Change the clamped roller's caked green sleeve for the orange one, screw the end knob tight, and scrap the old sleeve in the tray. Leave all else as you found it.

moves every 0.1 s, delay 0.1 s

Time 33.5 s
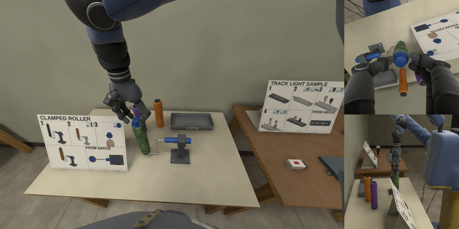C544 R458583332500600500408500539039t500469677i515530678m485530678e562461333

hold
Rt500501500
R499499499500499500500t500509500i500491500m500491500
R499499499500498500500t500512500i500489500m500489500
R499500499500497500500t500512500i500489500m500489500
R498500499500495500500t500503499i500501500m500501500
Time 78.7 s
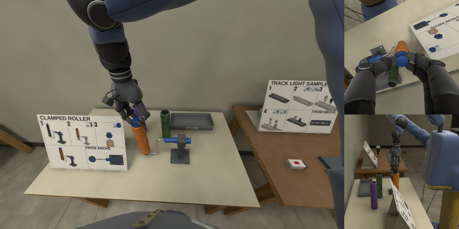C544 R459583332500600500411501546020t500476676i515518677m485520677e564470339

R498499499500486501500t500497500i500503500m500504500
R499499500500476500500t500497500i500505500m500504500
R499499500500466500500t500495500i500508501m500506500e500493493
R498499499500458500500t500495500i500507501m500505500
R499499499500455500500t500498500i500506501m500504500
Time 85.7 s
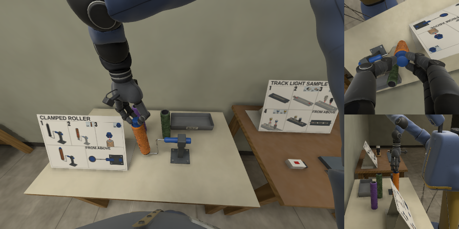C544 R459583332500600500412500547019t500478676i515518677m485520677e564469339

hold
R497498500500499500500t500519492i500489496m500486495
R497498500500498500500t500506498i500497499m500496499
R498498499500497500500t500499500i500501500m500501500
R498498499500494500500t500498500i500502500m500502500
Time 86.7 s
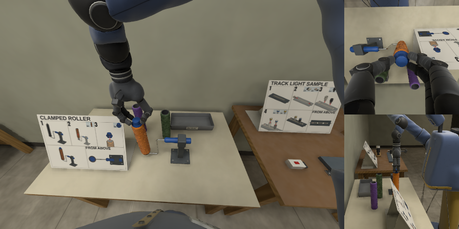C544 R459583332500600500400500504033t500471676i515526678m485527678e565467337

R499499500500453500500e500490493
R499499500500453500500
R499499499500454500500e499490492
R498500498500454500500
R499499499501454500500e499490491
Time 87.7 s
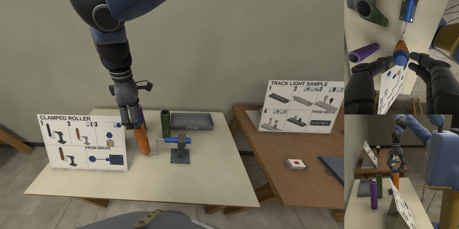C544 R459583333500600499519499402038t500469676i515529678m485529678e562456327

R499499499500451500500e496488489
R499500499500452500500
R499499499501452500500
R499500499500451501500e497489489
R499499499500452500500
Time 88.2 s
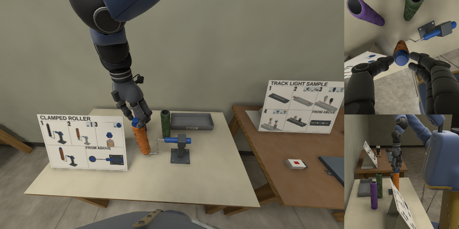C544 R459583333500600500590500457038t500469676i515529678m485529678e559449321

R499499499500452500500
R498499499500452500500e496491488
R499499499500452501500
R499499499500452500500e495490488
R499499499500452500500
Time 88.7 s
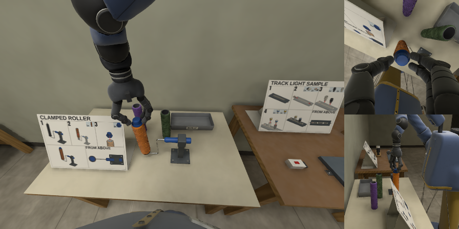C544 R459583333500600500583500556038t500469676i515529678m485529678e555441312

R499499499500452500500e494490488
R499499499500451500500
R499499499500451500500e493490487
R499499499500458501500
R499499500500477500500
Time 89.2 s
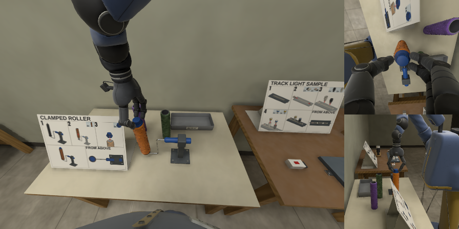C544 R459583333500600500515500599038t500469676i515529678m485529678e552437306

R499499500500493500500
hold
hold
R499499499500501500500t500506500i500495500m500495500
R498499499500502500500t500512500i500489500m500488500
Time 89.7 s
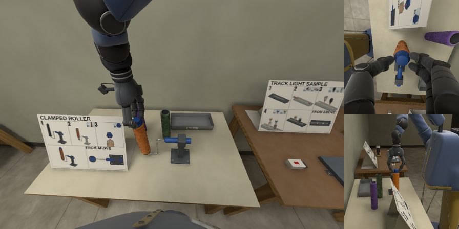C544 R459583333500600500502500600038t500469676i515529678m485529678e551436305

R498499499500503500500t500512500
R499499499500505500500t500501500i500500501m500499500
R499500499500513500500t500506497i500498499m500496498
R499500499500523500500t500517492i500490495m500488494e502504506
R499499500500535499500t500519491i500486494m500485494
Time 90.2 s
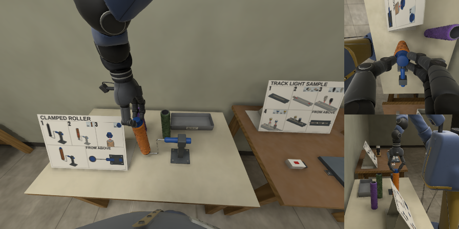C544 R459583333500600500518501598022t500477676i515522678m485522678e552437306

R499499500500545499500t500519492i500486495m500486495
R499499500500548500500t500521490i500485494m500485494e509511514
R500499499501548500500t500524489i500483493m500483493
R500498499501549499500
R500498499500548499500m500484494e507511514
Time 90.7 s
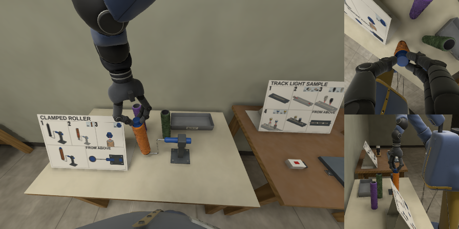C544 R459583333500600500586500550019t500479675i515520677m485520676e555441312

R501498499500549500500
R501498498500549500500e508511512
R501498498500548500500
R501498497500548499500
R501498497499549499500e505511512
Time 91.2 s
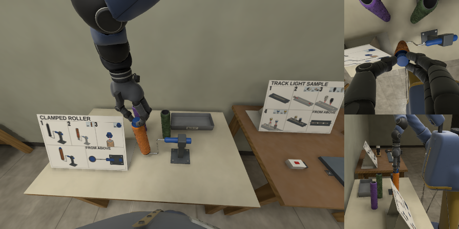C544 R459583333500600500592501460019t500478675i515520677m485520676e559448319

R500498497499548500500
R500498496500548500500e505511511
R500498496500548499500e503510510
R500498496500549499500e503512511
R499498496499548500500e505512511
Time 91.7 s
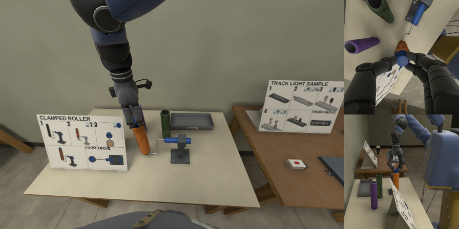C544 R459583333500600500523500403019t500478675i515520677m485520676e562454325

R499498496499547500500
R499498496499546500500
R498498496499546500500e503512510
R498498496500546499500e501510508
R498498496500546499500e501511509
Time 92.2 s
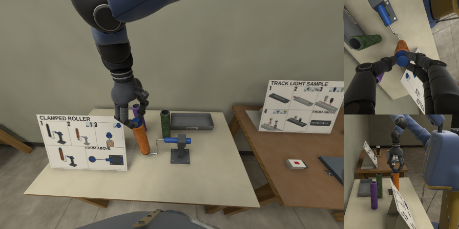C544 R459583333500600500437500422019t500478675i515520676m485520677e564460331

R497498496499546500500e503512510
R497498497499546500500e503512510
R497498497500546500500
R497498497500546500500e503511509
R497498498500546501500
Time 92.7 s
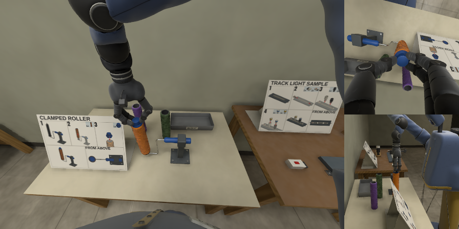C544 R459583333500600500400500500019t500478675i515520676m485520677e564466336

R497498498500541500500
R497498498499524500500
R497498499500508500500e502501500
R497498499
hold
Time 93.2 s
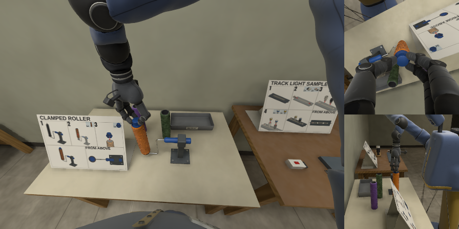C544 R459583333500600500412500547019t500478675i515520676m485520677e565470339

Rt500517493i500489496m500489496
Rt500505498i500497499m500497499
R498498499500498501500t500499500i500501500m500501500
R498498499500496501500t500498500i500502500m500502500
R498498499500493500500t500497500i500503500m500504500
R498499499500486500500t500497500i500505500m500505500
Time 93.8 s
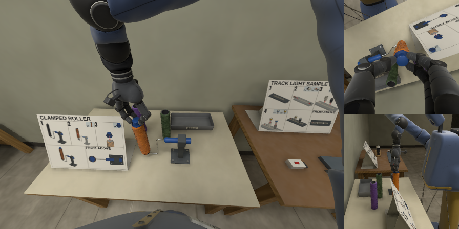C544 R459583333500600500410500544024t500475676i515522677m485522677e565470339

R499499499500476500500t500495500i500506501m500506501
R499499499500464500500t500495501i500505501m500505501e500492494
R499499499500457500500
R499499498500454500500i500502501
R499499499500454500500m500501500e499490492
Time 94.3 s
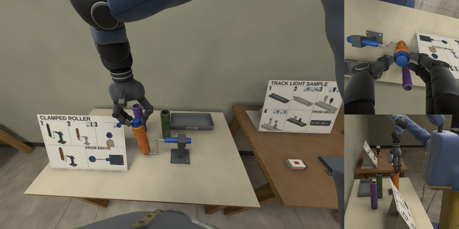C544 R459583333500600500401500484036t500469677i515528678m485528678e565466336

R499499500500454500500
R499499499501454500500
R499500499501454500500e498490492
R499499499500454500500
R498499499500454500500e498489491
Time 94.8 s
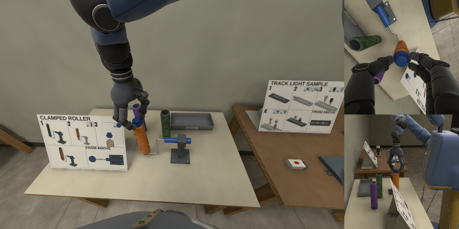C544 R459583333500600500450500413038t500469677i515529678m485529678e564461332

R499499499500453500500
R499499499500452500500
R499499499500452500500e497489490
R499499499501451500500
R499499499501451500500
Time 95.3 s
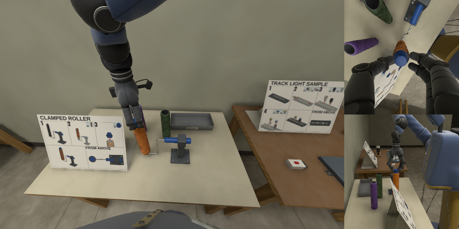C544 R459583333500600500539500408038t500469677i515529678m485529678e562454326

R499500499500452500500e497490490
R498499499500452500500
R499499499500451500500e496489489
R499499499500452500500
R499499499500452500500e496490489
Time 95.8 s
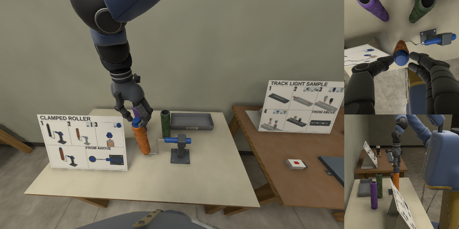C544 R460583333500600500597500477038t500469677i515529678m485529678e559448320

R498499499500451500500
R499499499500452500500e495490488
R499499500500452501500
R499499499500452501500e496491488
R499500499500452500500
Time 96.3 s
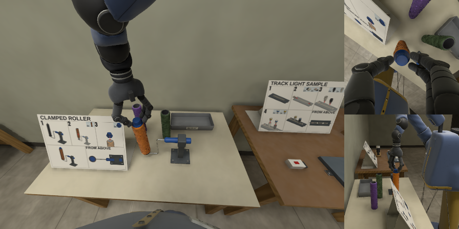C544 R459583333500600500576500564038t500469677i515529678m485529678e556442313

R499499499500451500500
R499499500500451500500e492490487
R499499499500460500500
R498499499500479500500
hold
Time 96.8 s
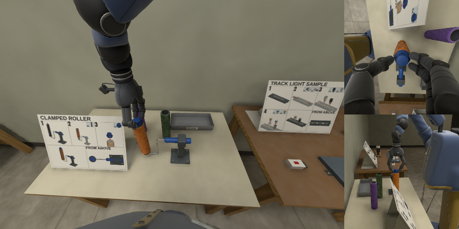C544 R460583333500600500504500600038t500469677i515529678m485529678e552436306

R499499500
hold
Rt500507500i500493500m500494501
Rt500512500i500487500m500489501
R499499499500502500500t500513500m500488500
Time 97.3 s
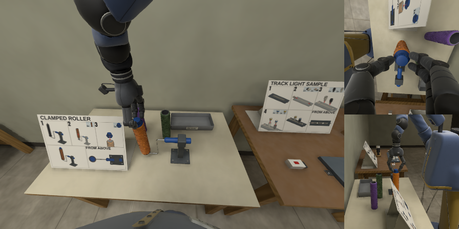C544 R459583333500600500503500600032t500472677i515526678m485527678e551436305

R499499499500503500500t500505498i500495498m500496498
R499500499500507500500t500513494i500490495m500492496
R499500499500516500500t500522489i500483492m500486493
R499499499500527500500t500524488i500481492m500484493
R499499500500538499500t500523489m500485494e504507509
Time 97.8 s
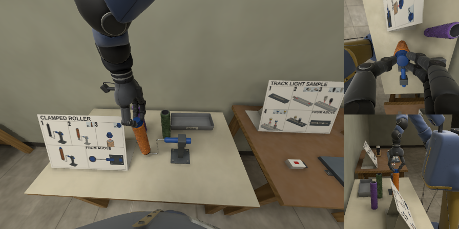C544 R459584333500600500522500598020t500478676i515521678m485520677e553437307

R499498500500545499500
R499498499500548499500t500525488i500481492m500485494
R500498500500548500500t500525489e508510513
R500498499500548500500
R500498499500548500500
